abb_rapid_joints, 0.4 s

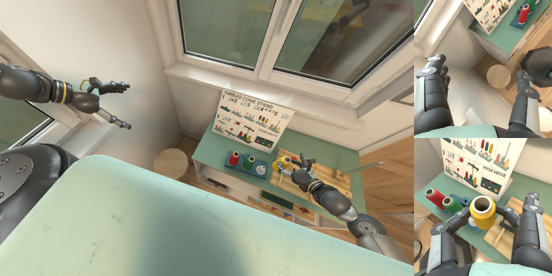R joints -32 48 2 124 -25 -17 133, 455 -255 215, 70 42 -57, 51 -86 0, 40, tips 0 -29 145, 23 84 143, 0 28 146, -23 78 145. L joints 84 126 -75 138 -53 22 138, 353 421 464, 56 -36 -75, -80 -49 -36, 126, tips 0 76 145, 23 -74 147, 0 -74 147, -23 -74 147. Torso joints 846. Base. Camera 115 22 837, 48 16 -86, 32 -95 0
T_ROB_R: MoveAbsJ [-31.6,48.4,1.8,123.9,-24.6,-17.4,132.6], vmax, fine, tool0;
T_ROB_R: g_MoveTo 39.8;
T_ROB_R: Set_thumb [0.0,-29.2,144.6];
T_ROB_R: Set_index [23.0,84.0,143.1];
T_ROB_R: Set_middle [0.0,28.3,146.1];
T_ROB_R: Set_ring [-23.0,78.3,144.8];
T_ROB_L: MoveAbsJ [84.4,126.2,-74.7,137.6,-53.3,21.7,137.7], vmax, fine, tool0;
T_ROB_L: g_MoveTo 126.1;
T_ROB_L: Set_thumb [0.0,75.8,144.9];
T_ROB_L: Set_index [23.0,-74.1,146.5];
T_ROB_L: Set_middle [0.0,-74.1,146.5];
T_ROB_L: Set_ring [-23.0,-74.1,146.5];
Set_torso [846.4];
Set_base [0.0,0.0,0.0];

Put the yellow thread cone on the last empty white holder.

T_ROB_R: MoveAbsJ [-27.7,49.2,-2.9,123.3,-28.5,-14.8,130.1], vmax, fine, tool0;
T_ROB_R: g_MoveTo 25.2;
T_ROB_R: Set_thumb [0.0,-16.0,140.9];
T_ROB_R: Set_index [23.0,88.8,139.8];
T_ROB_R: Set_middle [0.0,6.3,139.3];
T_ROB_R: Set_ring [-23.0,78.4,144.7];
T_ROB_L: MoveAbsJ [84.4,126.2,-74.8,137.6,-53.2,21.7,137.7], vmax, fine, tool0;
Set_base [0.0,-0.1,0.0];
